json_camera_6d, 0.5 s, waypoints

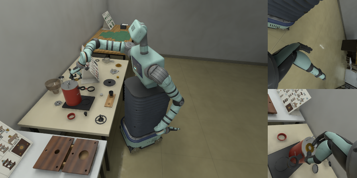R -447 -71 1101, -5 79 62, -95 15 -26, 14, tips 14 18 92, 15 53 92, 5 37 55. L 392 361 1274, 100 2 -4, -3 -28 -96, 81, tips 13 10 103, 18 -89 104, 3 -90 105. Base. Camera 1633, 5 -78 -62
{"right": {"position": [-0.447, -0.071, 1.101], "rotation": [0.296, 0.601, -0.742, -0.954, 0.147, -0.262], "gripper": 0.014, "thumb": [0.014, 0.018, 0.092], "index": [0.015, 0.053, 0.092], "middle": [0.005, 0.037, 0.055]}, "left": {"position": [0.392, 0.361, 1.274], "rotation": [0.028, -0.959, 0.282, -0.034, -0.283, -0.958], "gripper": 0.081, "thumb": [0.013, 0.010, 0.103], "index": [0.018, -0.089, 0.104], "middle": [0.003, -0.090, 0.105]}, "base": [0.000, 0.000, 0.000]}

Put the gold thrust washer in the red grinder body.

{"right": {"position": [-0.523, -0.080, 1.123], "rotation": [0.330, 0.595, -0.733, -0.943, 0.168, -0.287], "gripper": 0.000, "thumb": [0.014, 0.020, 0.090], "index": [0.016, 0.048, 0.090], "middle": [0.005, 0.037, 0.054]}, "left": {"position": [0.392, 0.361, 1.274], "rotation": [0.028, -0.959, 0.282, -0.034, -0.283, -0.959], "gripper": 0.081, "thumb": [0.013, 0.010, 0.103], "index": [0.018, -0.089, 0.104], "middle": [0.003, -0.090, 0.105]}, "base": [0.000, 0.000, 0.000]}
